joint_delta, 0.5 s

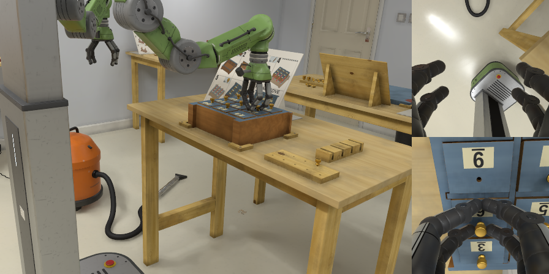R joints 3 10 26 75 125 142 32, 535 -222 111, 0 0 -100, 0 100 0, 0, tips 18 -5 146, 18 8 146, -18 14 146, -18 -14 146. L joints 52 -20 73 58 122 146 -161, 325 512 175, 0 0 -100, 64 -77 0, 83, tips 18 49 146, 18 -50 146, -18 -49 147, -18 50 147. Torso joints 810. Base. Camera -399 -1126 435, 59 74 -32, 79 -62 4

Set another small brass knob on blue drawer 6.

R500501496501505494505525t500484500i500512500m500505500r500495500 L500500500500500500500501t500501500i500500500m500499499r500501500
